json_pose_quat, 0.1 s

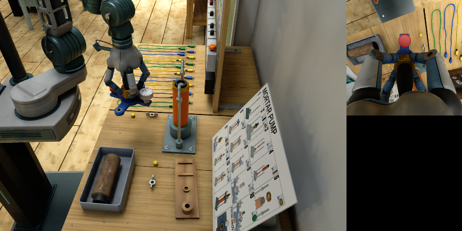R 395 -16 223, -1 0 -100, 93 37 -1, 45, tips 0 -30 156, 31 0 157, 0 33 157, -32 0 157. Base. Camera 542 -793 794, 0 74 -67, 100 -1 -1
{"arm": {"position": [0.395, -0.016, 0.223], "rotation": [0.002, -0.559, -0.829, 0.002], "gripper": 0.045, "thumb": [0.000, -0.030, 0.156], "index": [0.031, 0.000, 0.157], "middle": [0.000, 0.033, 0.157], "ring": [-0.032, 0.000, 0.157]}, "base": [0.000, 0.000, 0.000]}

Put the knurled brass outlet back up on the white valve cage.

{"arm": {"position": [0.419, -0.018, 0.272], "rotation": [-0.001, -0.523, -0.852, -0.001], "gripper": 0.030, "thumb": [0.000, -0.001, 0.141], "index": [-0.014, 0.001, 0.127], "middle": [0.000, -0.014, 0.126], "ring": [0.013, 0.001, 0.127]}}
